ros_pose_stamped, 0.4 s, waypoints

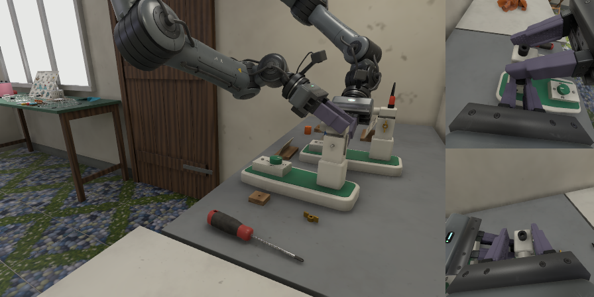R 476 3 987, 84 -8 -54, -8 -100 4, 47. L 469 37 939, -11 -78 -62, -99 13 0, 18. Base. Camera 530 -627 1127, -48 82 -32, 87 50 -2
right_pose: {position: {x: 0.4764, y: 0.0030, z: 0.9874}, orientation: {x: 0.876, y: -0.025, z: 0.480, w: 0.034}}
right_gripper: {position: 0.0473}
left_pose: {position: {x: 0.4693, y: 0.0372, z: 0.9394}, orientation: {x: 0.592, y: -0.677, z: 0.286, w: 0.331}}
left_gripper: {position: 0.0184}
base: {forward: 0.0000, left: 0.0000, turn_left: 0.000}

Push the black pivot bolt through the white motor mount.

right_pose: {position: {x: 0.4697, y: 0.0028, z: 1.0077}, orientation: {x: 0.877, y: -0.021, z: 0.480, w: 0.032}}
left_pose: {position: {x: 0.4691, y: 0.0367, z: 0.9393}, orientation: {x: 0.592, y: -0.677, z: 0.286, w: 0.331}}
left_gripper: {position: 0.0092}
base: {forward: -0.0001, left: 0.0001, turn_left: 0.000}
